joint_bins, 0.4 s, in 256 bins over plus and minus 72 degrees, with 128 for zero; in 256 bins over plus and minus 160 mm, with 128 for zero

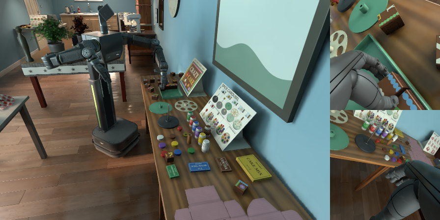R joints 125 104 -114 134 -108 71 -148, 392 -379 288, 0 0 -100, 100 0 0, 81, tips 13 -10 103, 18 89 104, 3 90 105, -11 90 102, -24 88 86. L joints 78 42 -107 85 86 -42 -8, 533 181 49, -15 19 -97, -60 76 25, 30, tips 12 -17 104, 19 -60 105, 6 -60 105, -9 -36 47, -18 -35 43. Torso joints 777. Base. Camera 1364 -1234 806, -42 74 -53, 87 50 2

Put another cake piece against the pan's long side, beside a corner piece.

128 128 128 128 128 128 128 255 128 128 128 128 128 128 128 128 128 128 128 128 128 128 128 130 129 129 130 128 126 129 111 127 135 129 128 123 129 128 123 129 128 128 128 128 128 128 128 128 128 128
